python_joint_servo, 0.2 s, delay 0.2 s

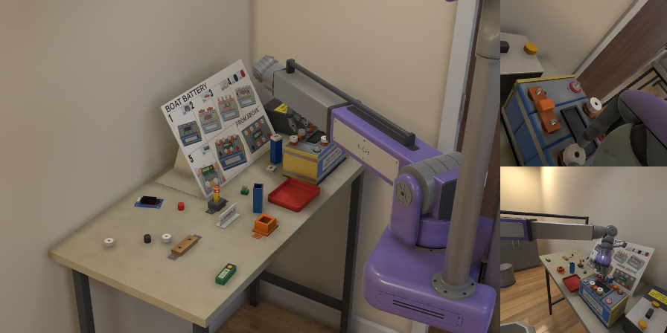R joints 35 89 260 -33 -107 116, 564 -485 135, 1 0 -100, -91 -42 0, 3, tips 14 31 122, 16 65 123, 7 33 75, -8 30 68, -17 31 60. Torso joints 697. Base. Camera -220 1504 1245, 37 -78 -50, -90 -44 0
arm.servo_j([0.610, 1.557, 0.260, -0.572, -1.863, 2.022])
arm.gripper.move(0.003)
arm.move_thumb(0.014, 0.031, 0.122)
arm.move_index(0.016, 0.065, 0.123)
arm.move_middle(0.007, 0.033, 0.075)
arm.move_ring(-0.008, 0.030, 0.068)
arm.move_little(-0.017, 0.031, 0.060)
torso.move(0.697)
base.move(0.000, 0.000, 0.000)

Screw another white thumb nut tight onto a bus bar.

arm.servo_j([0.628, 1.559, 0.286, -0.498, -1.983, 2.216])
arm.gripper.move(0.006)
arm.move_thumb(0.014, 0.028, 0.122)
arm.move_index(0.016, 0.067, 0.123)
arm.move_middle(0.007, 0.033, 0.073)
arm.move_ring(-0.008, 0.030, 0.067)
arm.move_little(-0.017, 0.031, 0.059)
base.move(0.000, 0.000, 0.001)
